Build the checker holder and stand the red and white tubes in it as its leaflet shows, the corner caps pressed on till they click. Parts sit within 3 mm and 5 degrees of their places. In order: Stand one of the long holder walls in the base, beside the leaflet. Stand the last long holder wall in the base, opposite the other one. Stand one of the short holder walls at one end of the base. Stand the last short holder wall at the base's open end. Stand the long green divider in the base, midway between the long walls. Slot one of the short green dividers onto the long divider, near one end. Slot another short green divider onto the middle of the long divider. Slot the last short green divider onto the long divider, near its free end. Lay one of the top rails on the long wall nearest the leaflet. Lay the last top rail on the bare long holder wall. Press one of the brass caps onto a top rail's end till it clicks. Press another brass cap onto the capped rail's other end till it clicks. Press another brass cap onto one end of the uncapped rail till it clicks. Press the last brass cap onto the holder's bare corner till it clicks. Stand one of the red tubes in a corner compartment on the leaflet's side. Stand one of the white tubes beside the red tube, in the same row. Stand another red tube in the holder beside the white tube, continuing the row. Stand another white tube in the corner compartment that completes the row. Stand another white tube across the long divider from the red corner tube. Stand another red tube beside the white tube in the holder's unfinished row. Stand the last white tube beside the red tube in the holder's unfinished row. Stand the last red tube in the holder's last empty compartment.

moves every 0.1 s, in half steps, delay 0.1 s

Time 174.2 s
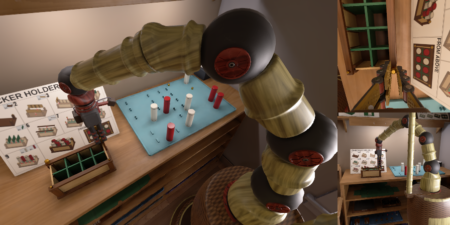C545 R439639345500600501447500585014e530526312

hold
hold
hold
R503488499499500502503
R503474499
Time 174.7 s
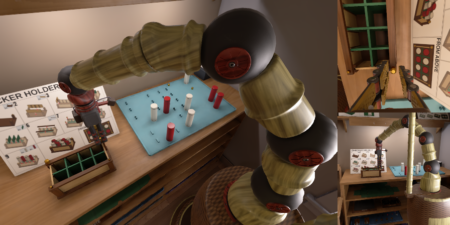C545 R439639345500600500447500585023e530525312

R509466508
R522468525
R538474550
R554478577
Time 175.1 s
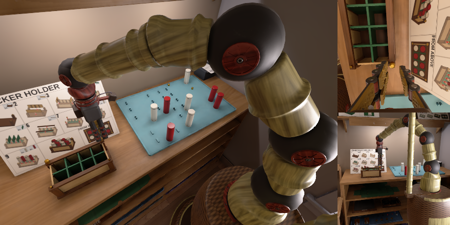C545 R441633349499600500447500585026e534523313

R567484595
R573486604
R574486607
R575486608
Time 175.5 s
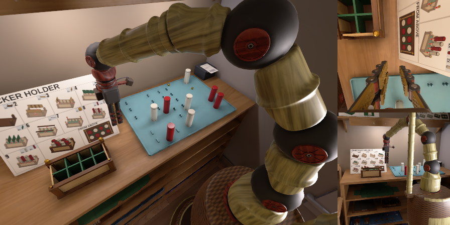C545 R453631367499600499447500585026e539521319

R575488608
R577488606
R577490606
R579494605502498497500
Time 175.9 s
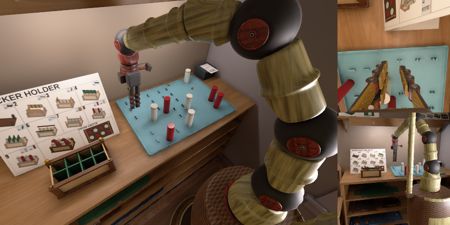C545 R471628394499600499447500585026e546522329

R584498601
R589504597
R593510595
R595514591
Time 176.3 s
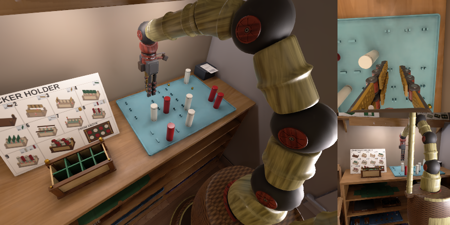C545 R487629414500600499446501584026e550523337

R599520584
R602526579
R604530576
R605532574
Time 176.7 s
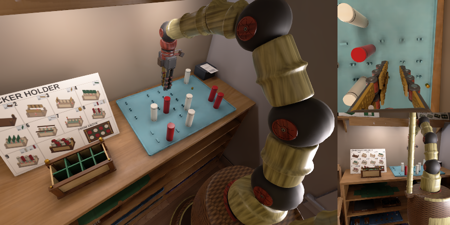C545 R510634435500600499446501584026e558528349

R604534576
R604534576
R601534572
R597532567
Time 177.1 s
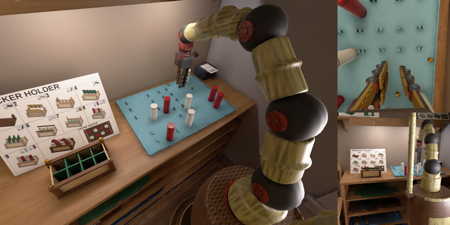C545 R532642452499600499446501584026e565534361

R585530557
R569526548
R548522533
R526518518
